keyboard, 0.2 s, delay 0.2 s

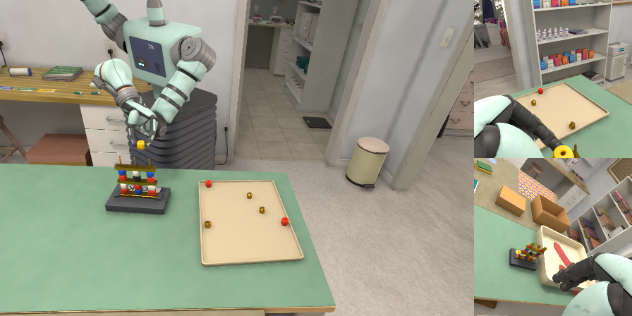R -504 62 918, 0 100 0, -56 0 -83, 81, tips 13 -10 103, 18 89 104, 3 90 105. L -211 362 616, -1 76 -65, -100 0 1, 7, tips 13 -25 104, 13 -53 105, 5 -38 54. Base. Camera 536, 5 53 85, 100 -9 0

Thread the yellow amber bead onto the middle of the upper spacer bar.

L> x7
